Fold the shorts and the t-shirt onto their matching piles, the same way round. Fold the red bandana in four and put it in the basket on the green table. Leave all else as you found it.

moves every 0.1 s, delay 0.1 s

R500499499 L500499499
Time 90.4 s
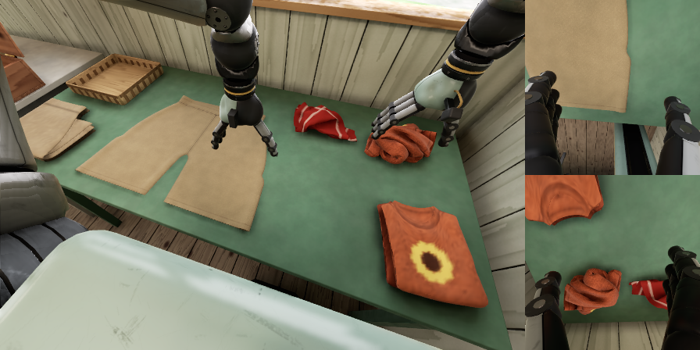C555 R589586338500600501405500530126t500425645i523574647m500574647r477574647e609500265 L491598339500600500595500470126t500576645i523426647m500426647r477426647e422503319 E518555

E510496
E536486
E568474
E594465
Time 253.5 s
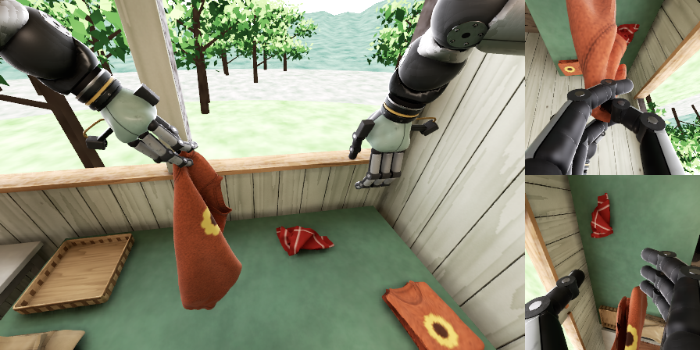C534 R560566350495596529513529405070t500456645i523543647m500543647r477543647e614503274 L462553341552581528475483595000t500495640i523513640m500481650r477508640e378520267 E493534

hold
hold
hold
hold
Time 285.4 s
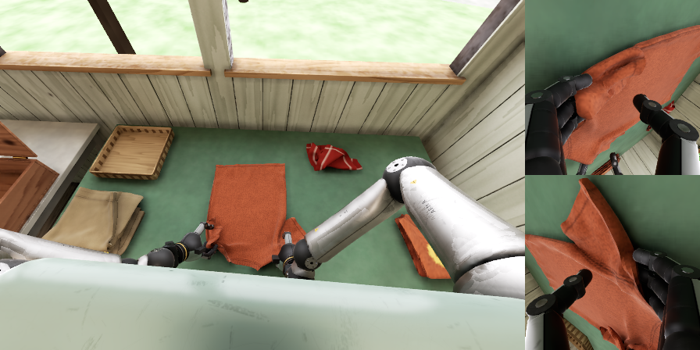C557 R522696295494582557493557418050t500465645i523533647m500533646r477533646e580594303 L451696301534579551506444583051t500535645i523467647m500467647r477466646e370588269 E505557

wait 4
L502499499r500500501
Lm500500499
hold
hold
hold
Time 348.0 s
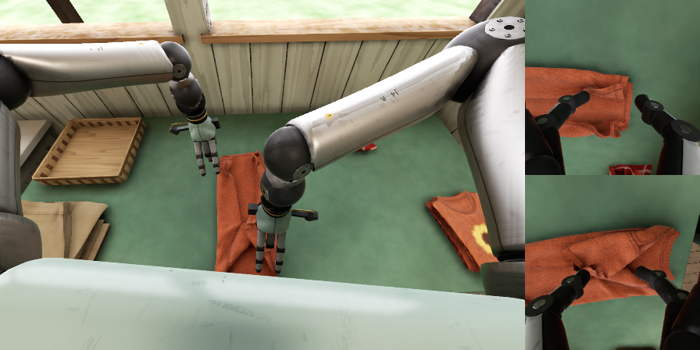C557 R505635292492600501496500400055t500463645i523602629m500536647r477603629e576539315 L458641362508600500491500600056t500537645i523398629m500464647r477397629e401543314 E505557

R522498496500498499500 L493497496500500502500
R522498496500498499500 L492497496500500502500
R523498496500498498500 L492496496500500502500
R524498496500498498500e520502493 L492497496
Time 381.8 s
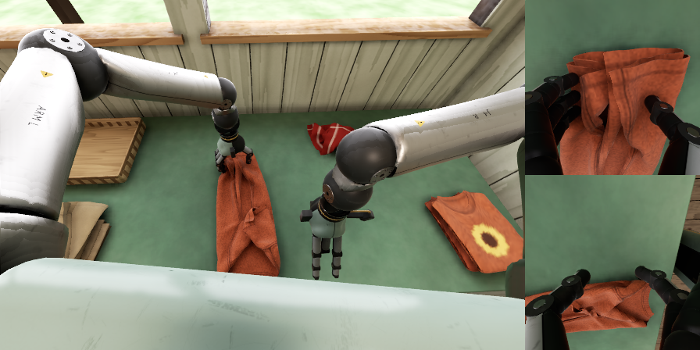C557 R536634289500600499506499400055t500463645i523602629m500536647r477603629e605548305 L475661362500600499598500521080t500550645i523452646m500452647r477452646e426546324 E505557

hold
hold
Lt500503500i500496500m500497500r500497500
L501500500t500507500i500492500m500493500r500492500
L502501500t500512499i500487500m500490500r500487500
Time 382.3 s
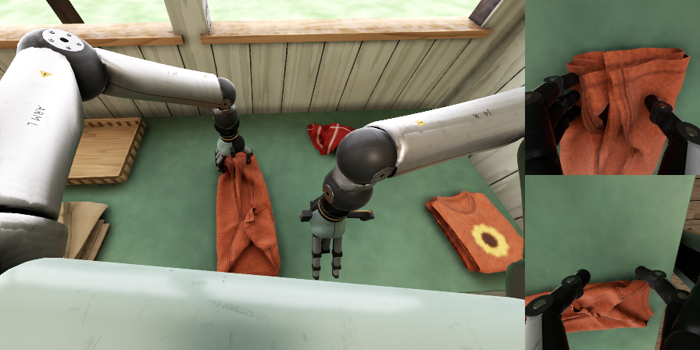C557 R536634289500600499506499400055t500463645i523602629m500536647r477603629e605548305 L475661362501600500598500521081t500550645i523452647m500452647r477452646e426546324 E505557

L503501499t500517499i500484500m500489500r500484500
L503500499t500519498i500482499m500489500r500482499
L503500500t500520497i500481498m500489500r500481498
L503500500t500517496i500482496m500491500r500483497
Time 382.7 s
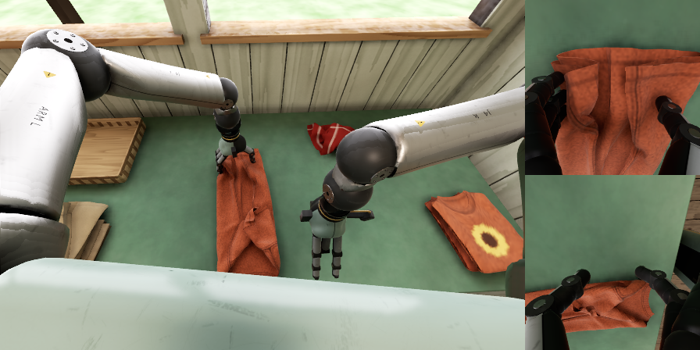C557 R536634289500600499506499400055t500463645i523602629m500536647r477603629e605548305 L476661362500600500598500521111t500567645i523432647m500438647r477432646e427546324 E505557

L503500499t500508499i500492499m500491500r500495500
L503500499i500502501m500492499r500503501
L503500500t500498502i500507502r500506502
L502500500i500506502m500496499r500504501
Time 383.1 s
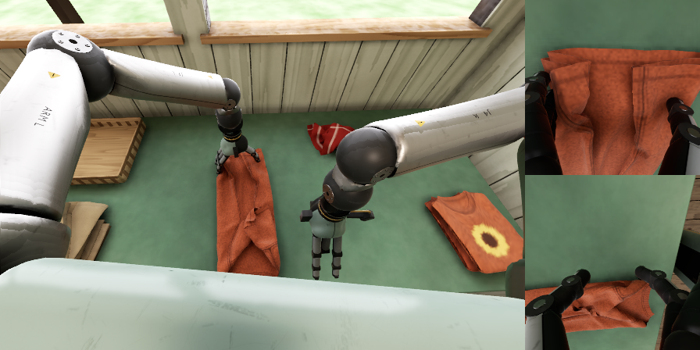C557 R536634289500600499506499400055t500463645i523602629m500536647r477603629e605548305 L477661363500600500598500521126t500577643i523422645m500427646r477424646e428546325 E505557

L503500500t500497502i500503501m500498500
L503501500i500502501r500502501
L503501499t500498502
L503501499i500503501m500502501
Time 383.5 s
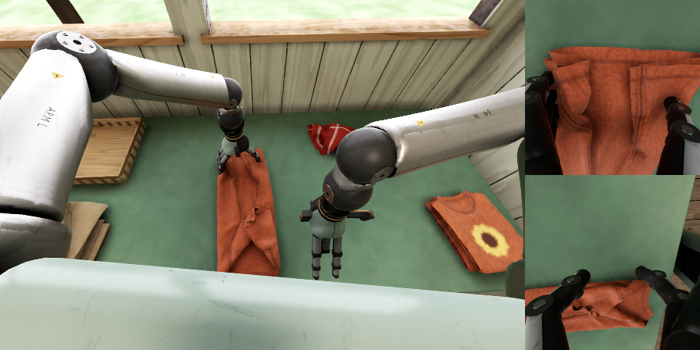C557 R536634289500600499506499400055t500463645i523602629m500536647r477603629e605548305 L479662363501600500598499521126t500575645i523425646m500424646r477426646e429547325 E505557

L504501499
L504501499i500503501m500503501
L503501499
L503501499t500499500
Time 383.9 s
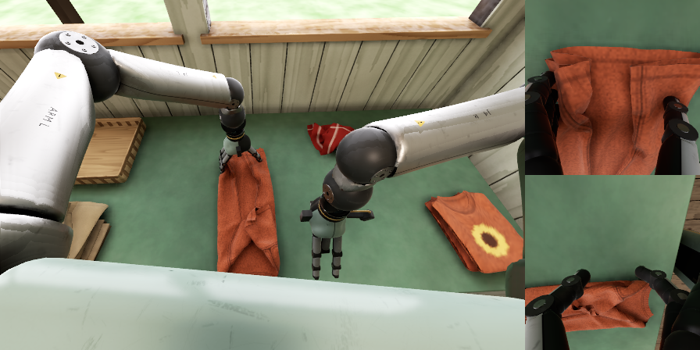C557 R536634289500600499506499400055t500463645i523602629m500536647r477603629e605548305 L480661363501600500598499521126t500575646i523427646m500425646r477426647e430547325 E505557

Lr500502501
Lm500502500
L500501499t500500499
Lr500501500
hold
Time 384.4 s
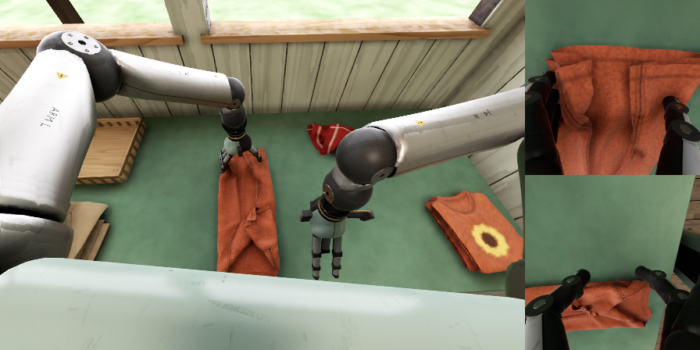C557 R536634289500600499506499400055t500463645i523602629m500536647r477603629e605548305 L481661364501600500598499521126t500574646i523427647m500427647r477427647e431547325 E505557

hold
hold
L499494499t500501500
L499487498
L500480499i500499500m500499500r500499500
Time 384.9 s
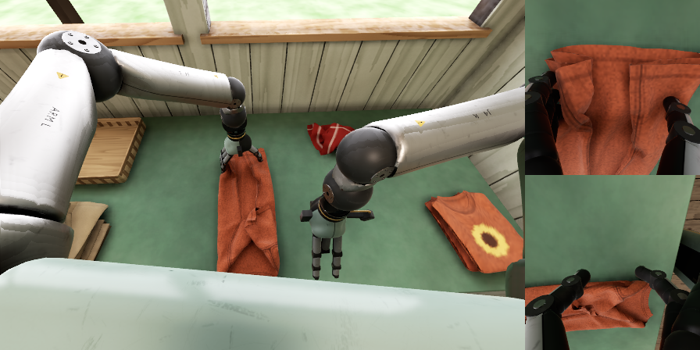C557 R536634289500600499506499400055t500463645i523602629m500536647r477603629e605548305 L480661363501600500598500521126t500574645i523428647m500428647r477428647e431546325 E505557

L499475498
L497474496500495501500
L496474494500489500500
L492477489500485500500
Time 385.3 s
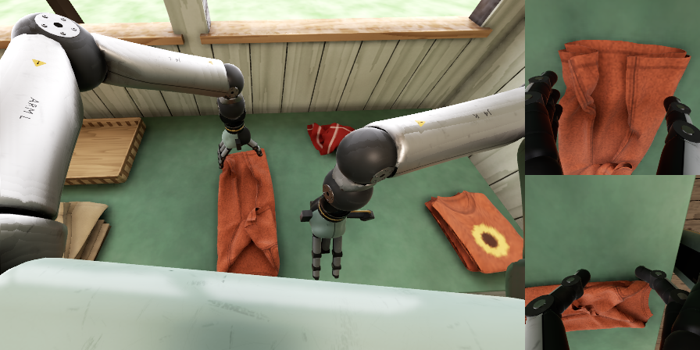C557 R536634289500600499506499400055t500463645i523602629m500536647r477603629e605548305 L480651363500600500597500524126t500575645i523427647m500427647r477427647e428540324 E505557

L487478484500483501500
L483478479500482501500
L481479475499483500500
L479481471499483500500
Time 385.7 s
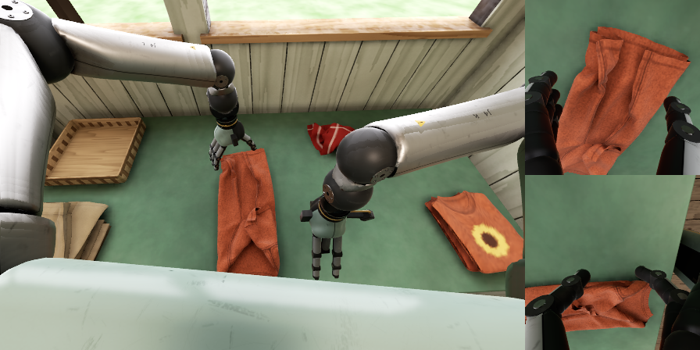C557 R536634289500600499506499400055t500463645i523602629m500536647r477603629e605548305 L475641357500600500588500547126t500575645i523427647m500427647r477427647e419536321 E505557

L480483469500483500500
L482486468500482500500
L484489469499482501500e478493488
L488493470499483501500
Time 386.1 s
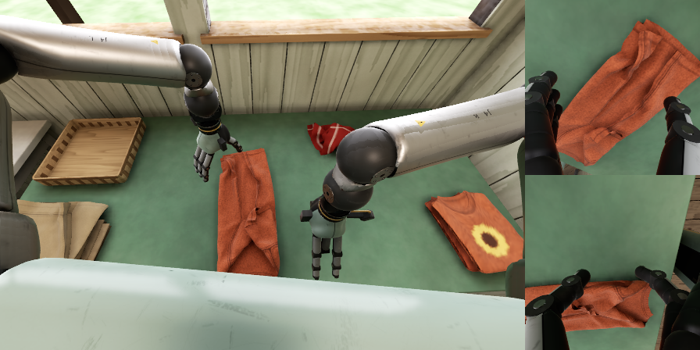C557 R536634289500600499506499400055t500463645i523602629m500536647r477603629e605548305 L467634344500600501573499569126t500575645i523427647m500427647r477427647e405533315 E505557

L491495471499483501500
L495498473499483500500
L497500473500483500500e493497495
L497500472500483500500e497491495
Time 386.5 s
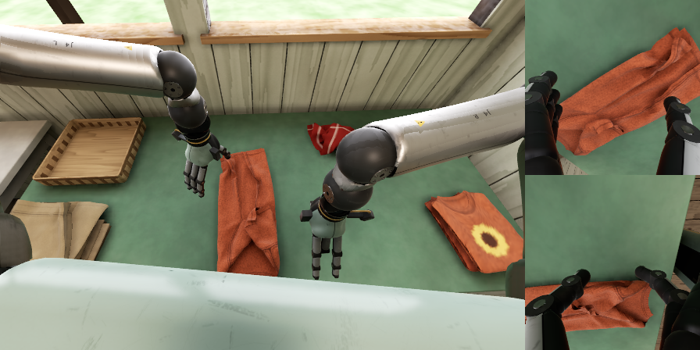C557 R536634289500600499506499400055t500463645i523602629m500536647r477603629e605548305 L463632332500600500552500585126t500575645i523427647m500427647r477427647e398532311 E505557

L498499472500483500500e497494496
L499499472499483500500e496500497
L499500471499483500500
L500500474500484501500
